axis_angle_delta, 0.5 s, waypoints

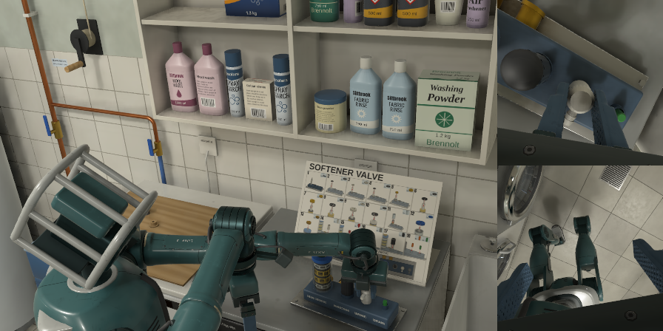R 311 -165 345, 0 0 -100, 0 -100 0, 110. L 673 128 83, 16 27 -95, 87 -49 0, 26. Base. Camera 212 -1007 1092, 14 88 -45, 98 -20 -9

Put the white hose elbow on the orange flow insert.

right position: 0.0 0.0 0.0
left position: 0.0 0.1 -0.5; rotation: 0.67 0.11 0.73 0.5; gripper: 1.6
base: 0.0 0.0 0.0
